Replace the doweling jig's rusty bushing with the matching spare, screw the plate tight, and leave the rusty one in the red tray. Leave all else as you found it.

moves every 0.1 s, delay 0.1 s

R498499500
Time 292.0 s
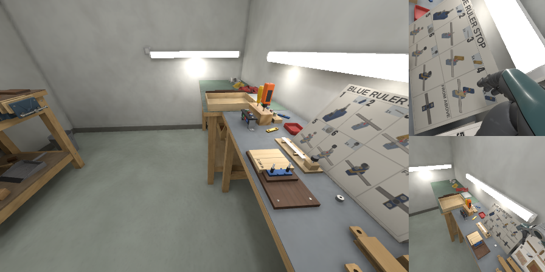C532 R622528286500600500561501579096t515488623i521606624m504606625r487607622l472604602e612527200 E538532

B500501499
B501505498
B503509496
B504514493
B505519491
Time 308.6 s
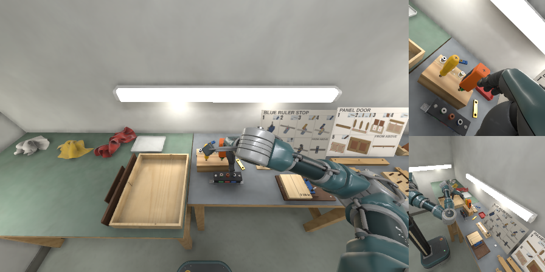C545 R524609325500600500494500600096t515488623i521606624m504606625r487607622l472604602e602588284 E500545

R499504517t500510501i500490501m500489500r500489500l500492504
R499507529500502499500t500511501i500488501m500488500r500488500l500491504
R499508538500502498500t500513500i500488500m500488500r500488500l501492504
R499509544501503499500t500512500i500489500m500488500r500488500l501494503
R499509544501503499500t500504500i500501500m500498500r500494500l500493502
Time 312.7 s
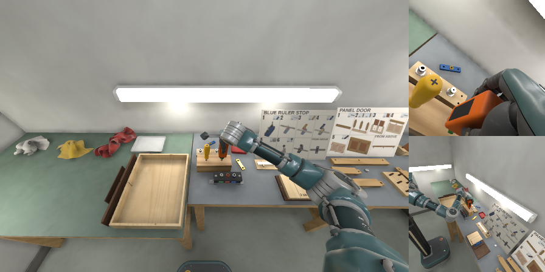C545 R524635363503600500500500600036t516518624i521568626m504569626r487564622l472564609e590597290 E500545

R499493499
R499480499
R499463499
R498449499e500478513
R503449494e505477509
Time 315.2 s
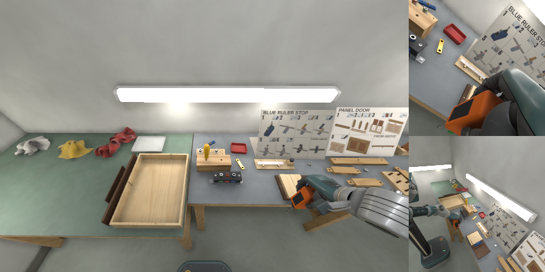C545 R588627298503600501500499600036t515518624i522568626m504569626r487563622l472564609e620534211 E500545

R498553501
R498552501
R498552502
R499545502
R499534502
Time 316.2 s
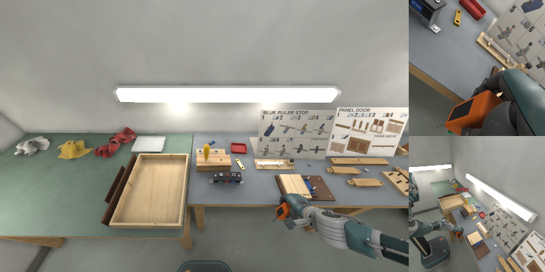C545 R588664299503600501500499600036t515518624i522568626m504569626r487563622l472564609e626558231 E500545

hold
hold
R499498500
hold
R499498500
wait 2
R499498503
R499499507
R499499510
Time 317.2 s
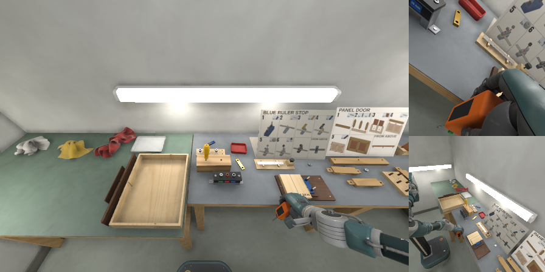C545 R588664300503600501500499600036t515518624i522568626m504569626r487563622l472564609e626558231 E500545

R499499510
R499499509
R499499509500499500500
hold
hold
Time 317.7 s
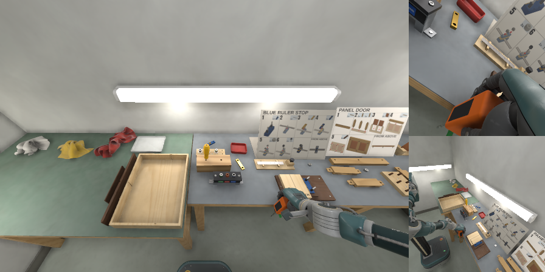C545 R588664305503600500499500600036t515518624i522568626m504569626r487563622l472564609e626560234 E500545

hold
R500494492
R499488485
R499475485t501537488m500488495r501495499
R499462491
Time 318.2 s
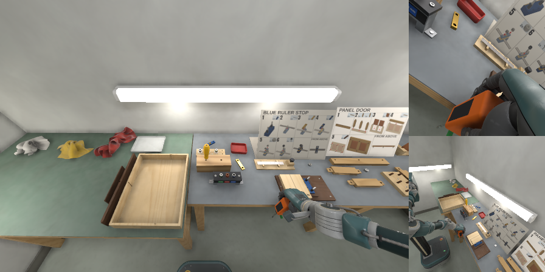C545 R588662302503600500499500600036t515518624i522568626m504569626r487563622l472564609e626558231 E500545

R499452496e496476469
R498448499500501500500
R498446500
R499446499
R499446499
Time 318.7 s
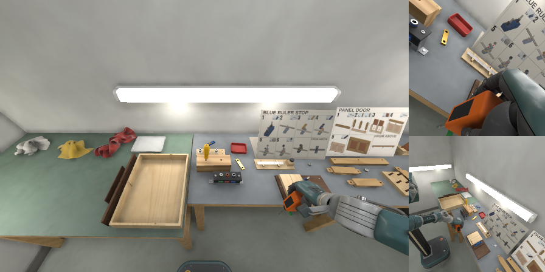C545 R588638301503600501500499600036t515518624i522568626m504569625r487563622l472564609e624545217 E500545

R497447501
R490450506e493486488
R482456513
R471472523
R462487530
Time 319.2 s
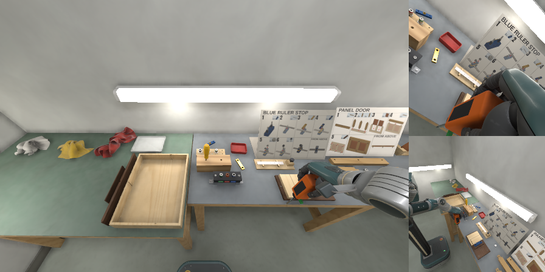C545 R585611303503600500500500600036t515518624i522568626m504569625r487563622l472564609e621536210 E500545

R458496534
R457499535
R457499534
R457498532
R457498531
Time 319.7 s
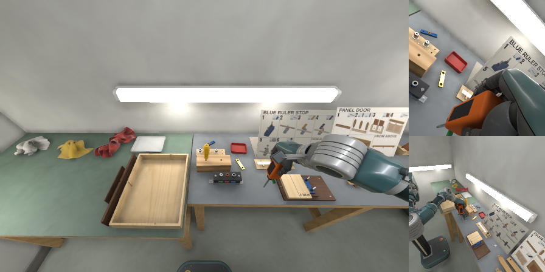C545 R564608320503600500500500600036t515518624i522568626m504569625r487563622l472564609e625561242 E500545

R459499530
R467499524e478521544
R477498516e483511529
R488498506e492504513
hold
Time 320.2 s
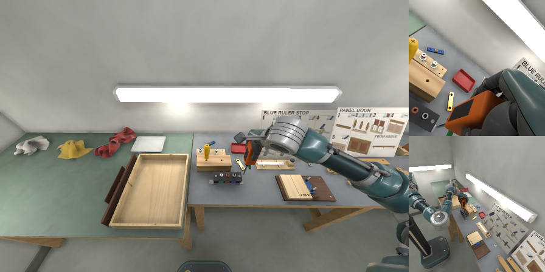C545 R546608334503600500500500600036t515518624i522568626m504569625r487563622l472564609e615578269 E500545

R499499499
Ri498478492r501494498
R498500500
R498508504
R498517508
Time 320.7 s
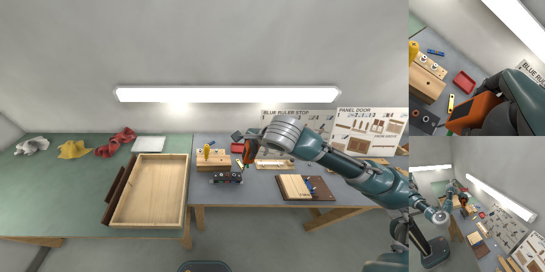C545 R545608335503600500500500600036t515517624i521568626m504569625r487563622l472564609e614578271 E500545

R499520508
R499518505
R499511501
hold
hold
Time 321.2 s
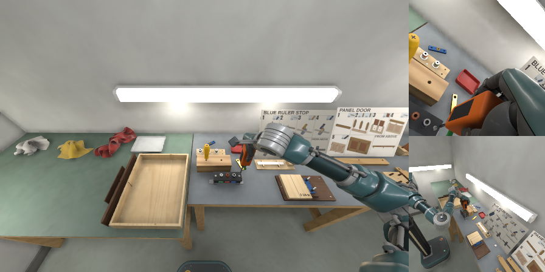C545 R545618339503600500500500600036t515517624i521568626m504568625r487563622l472564609e613582270 E500545

hold
hold
R498500499
R498503498
R498505497
R498505498
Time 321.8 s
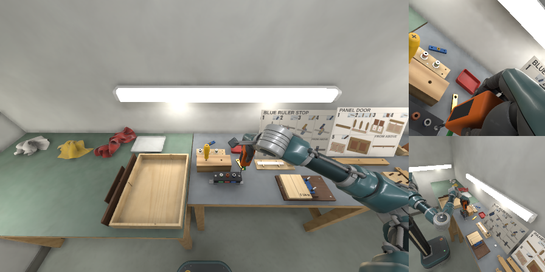C545 R545618339503600500500500600036t515517624i521568626m504568625r487563622l472564609e613583270 E500545

R499505499
R499505499i499479493
R499506498
hold
R499506499
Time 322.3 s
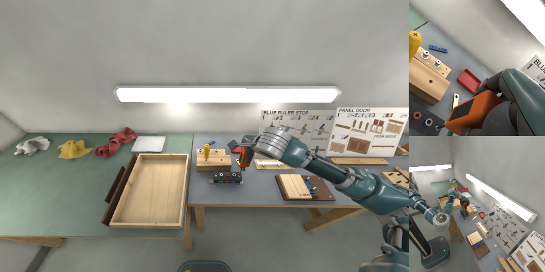C545 R545620339503600501500499600036t515517624i520568625m504568625r487562622l472564609e613584270 E500545

hold
hold
hold
R500505498
hold
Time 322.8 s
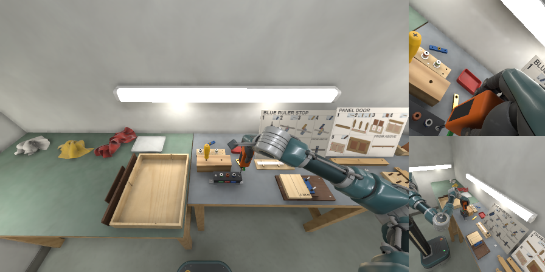C545 R545620340503600501500499600036t515517624i520568625m504568625r487562622l472564609e613584271 E500545

hold
hold
hold
R499506498
hold
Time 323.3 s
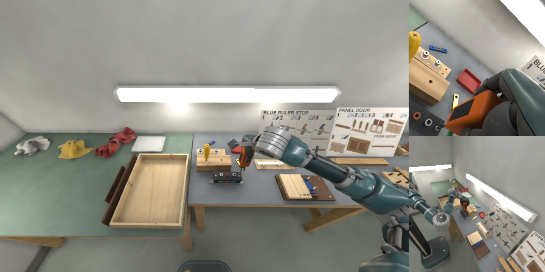C545 R545620339503600501500499600036t515517624i520568625m504568625r487562622l472564609e613583271 E500545

hold
Rt500537488m500489496
hold
R499506498
hold
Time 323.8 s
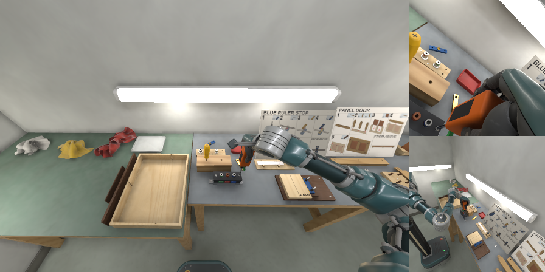C545 R545619340503600501500499600036t515517624i520568625m504568625r487562622l472564609e613583271 E500545

R499506498
R499505498
hold
hold
hold
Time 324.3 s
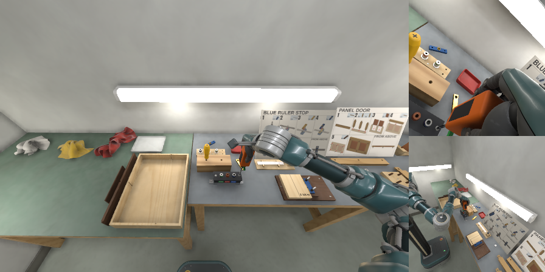C545 R545619339503600501500499600036t515517624i520568625m504568625r487562622l472564609e613583271 E500545

hold
R500505498
hold
hold
hold
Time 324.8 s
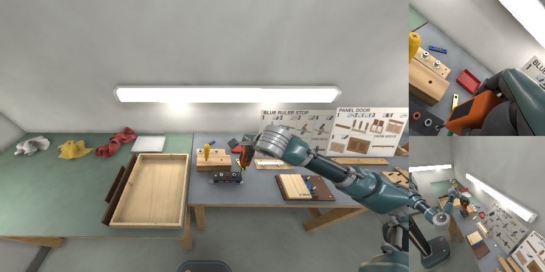C545 R545619339503600501500499600036t515517624i520568625m504568625r487562622l472564609e613583271 E500545

hold
R499505498
hold
hold
hold
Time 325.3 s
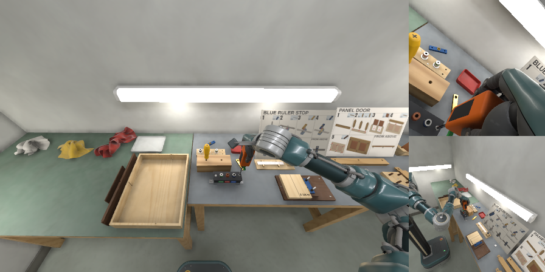C545 R545619339503600501500499600036t515517624i520568625m504568625r487562622l472564609e613583271 E500545

hold
Rt499537488
hold
hold
hold
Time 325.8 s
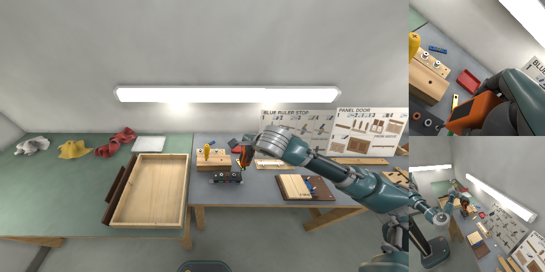C545 R545619339503600501500499600036t514517624i520568625m504568625r487562622l472564609e613583271 E500545

hold
R499496498
R497488498
R489483499
R477485498
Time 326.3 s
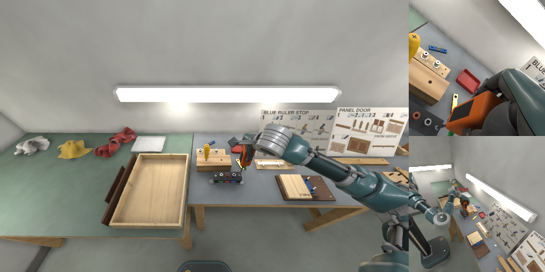C545 R544617339503600500500500600036t514517624i520568625m504569625r487563622l472564609e613583271 E500545

R461492499499500500500
R450498500
R447501500
R452502499
R467507498e475507519
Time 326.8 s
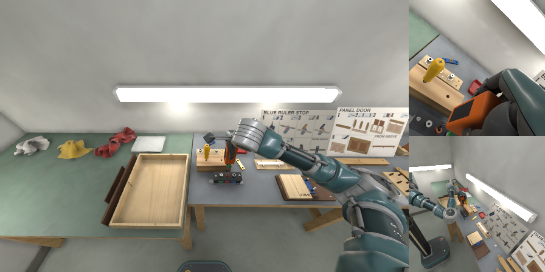C545 R524614339503600499500501600036t514517624i520568625m504569625r487563622l472564609e598589287 E500545

R483510498500500500500
R494507499
R498502499t502537488r502494498
hold
hold
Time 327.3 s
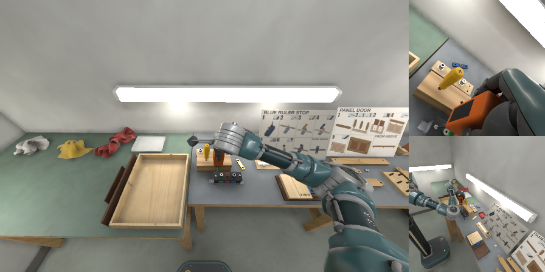C545 R515617339503600499500501600036t514517624i520568625m504569625r487563622l472564609e591591292 E500545

hold
hold
R499499498
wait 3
R498500500
R497501501
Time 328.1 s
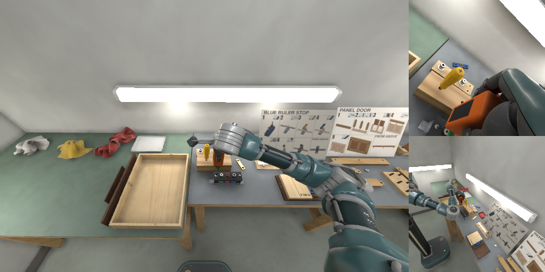C545 R515617339503600499500501600036t514517624i520568625m504568625r488563622l472564609e591591292 E500545

hold
hold
R499499499
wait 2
R499501499
R499504499
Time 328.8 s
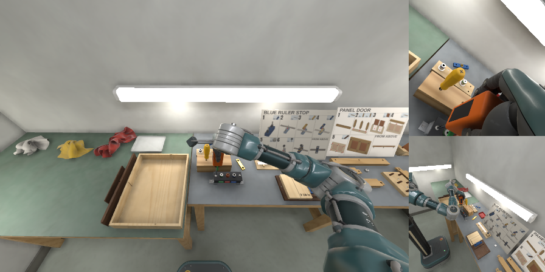C545 R515618339503600499500501600036t514517624i520568625m504568625r488563622l472564609e590592292 E500545

R499505499
R499505499
R499506499
R499506498
hold
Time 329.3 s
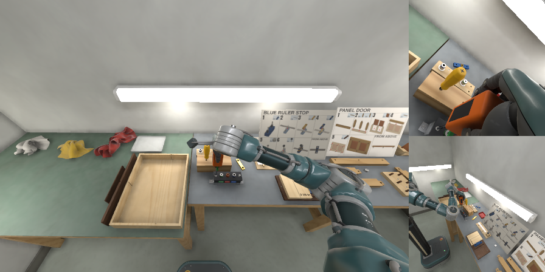C545 R515620340503600500500500600036t515517624i520568625m504568625r488563622l472564609e590593292 E500545

hold
hold
hold
R499505498
hold
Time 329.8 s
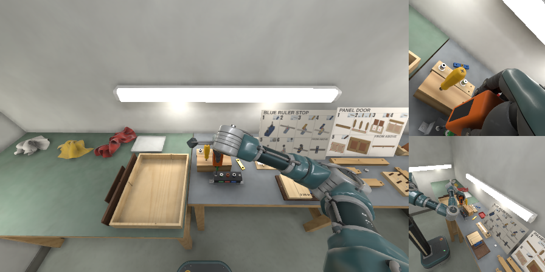C545 R515620340503600500500500600036t515517624i520568625m504568625r488563622l472564609e590593292 E500545

hold
hold
R499505498
hold
hold
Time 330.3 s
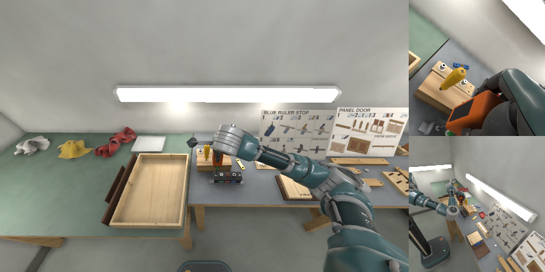C545 R515619340503600500500500600036t515517624i520568625m504568625r488563622l472564609e590593293 E500545

hold
hold
hold
R499505498
hold
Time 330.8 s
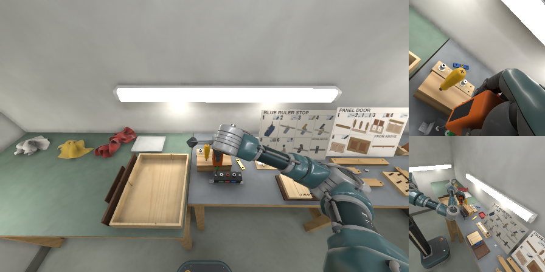C545 R515619340503600500500500600036t515517624i520568625m504568625r488563622l472564609e590592293 E500545

hold
hold
R500505498
hold
hold
